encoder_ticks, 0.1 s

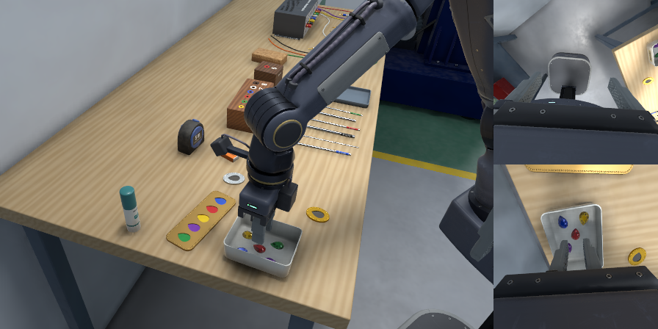R joints 8 34 -16 91 -13 50 49, 482 -376 55, 0 0 -100, -88 -47 0, 23. L joints -39 36 2 73 -16 84 43, 444 -37 269, 0 0 -100, 0 -100 0, 110. Torso joints 526. Camera 787 -46 555, -49 -61 -63, -81 59 5
2141,2435,1871,3079,1897,2615,2607,23,1609,2462,2065,2877,1863,3006,2542,110,526

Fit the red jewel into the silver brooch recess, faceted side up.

2152,2461,1870,3081,1900,2586,2608,23,1609,2462,2065,2877,1863,3006,2542,110,526
